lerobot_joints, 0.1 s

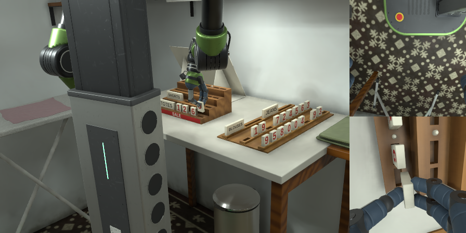R joints -38 17 75 19 -106 51, 460 92 950, 28 -2 -96, 94 -17 28, 5, tips 0 -11 144, 12 12 146, -12 11 146. L joints -4 -34 89 -1 -93 -1, 92 222 773, 3 -1 -100, -100 9 -3, 126, tips 0 75 145, 12 -74 147, -12 -74 147. Torso joints 816. Base. Camera -771 -704 1398, 75 57 -33, 59 -81 -7
{"right_j1.pos": -38.5, "right_j2.pos": 17.1, "right_j3.pos": 74.7, "right_j4.pos": 19.4, "right_j5.pos": -106.1, "right_j6.pos": 51.0, "right_grip.pos": 4, "right_thumb_x.pos": 0.0, "right_thumb_y.pos": -11.0, "right_thumb_z.pos": 144.0, "right_index_x.pos": 11.5, "right_index_y.pos": 11.6, "right_index_z.pos": 146.2, "right_middle_x.pos": -11.5, "right_middle_y.pos": 11.1, "right_middle_z.pos": 146.5, "left_j1.pos": -4.1, "left_j2.pos": -34.4, "left_j3.pos": 89.0, "left_j4.pos": -0.7, "left_j5.pos": -93.1, "left_j6.pos": -1.1, "left_grip.pos": 100, "left_thumb_x.pos": 0.0, "left_thumb_y.pos": 75.2, "left_thumb_z.pos": 145.4, "left_index_x.pos": 11.5, "left_index_y.pos": -74.1, "left_index_z.pos": 146.5, "left_middle_x.pos": -11.5, "left_middle_y.pos": -74.1, "left_middle_z.pos": 146.5, "t1.pos": 815.9, "forward.pos": 0.0, "left.pos": 0.0, "turn_left.pos": 0.0}

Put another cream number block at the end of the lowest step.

{"right_j1.pos": -37.5, "right_j2.pos": 20.6, "right_j3.pos": 66.9, "right_j4.pos": 22.0, "right_j5.pos": -106.0, "right_j6.pos": 51.3, "right_grip.pos": 0, "right_thumb_x.pos": 0.0, "right_thumb_y.pos": 15.5, "right_thumb_z.pos": 128.5, "right_index_x.pos": 11.5, "right_index_y.pos": -12.2, "right_index_z.pos": 133.4, "right_middle_x.pos": -11.5, "right_middle_y.pos": -13.8, "right_middle_z.pos": 133.5, "left_j1.pos": -4.2, "left_j2.pos": -34.4, "left_j3.pos": 89.0, "left_j4.pos": -0.7, "left_j5.pos": -93.0, "left_j6.pos": -1.0, "left_grip.pos": 100, "left_thumb_x.pos": 0.0, "left_thumb_y.pos": 75.2, "left_thumb_z.pos": 145.4, "left_index_x.pos": 11.5, "left_index_y.pos": -74.1, "left_index_z.pos": 146.5, "left_middle_x.pos": -11.5, "left_middle_y.pos": -74.1, "left_middle_z.pos": 146.5, "t1.pos": 815.9, "forward.pos": 0.0, "left.pos": 0.0, "turn_left.pos": 0.0}
